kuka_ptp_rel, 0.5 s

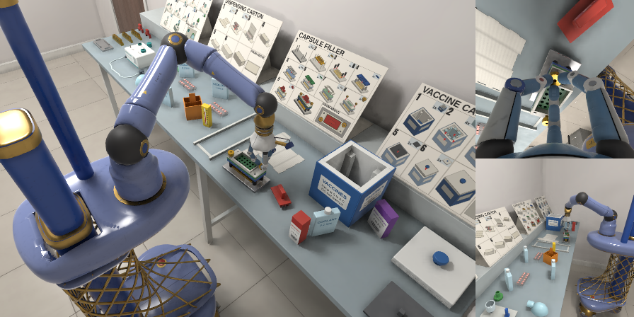R joints -37 63 -76 115 71 66 109, 461 -117 98, 2 0 -100, -100 0 -2, 11, tips 0 -12 144, 13 6 145, -12 6 144. Torso joints 561. Base. Camera -102 -710 906, 44 57 -69, 79 -61 0

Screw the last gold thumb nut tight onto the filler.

PTP_REL {A1 -0.88, A2 2.83, A3 -2.29, A4 0.19, A5 2.23, A6 2.82, A7 25.77}
GRIP(15.6)
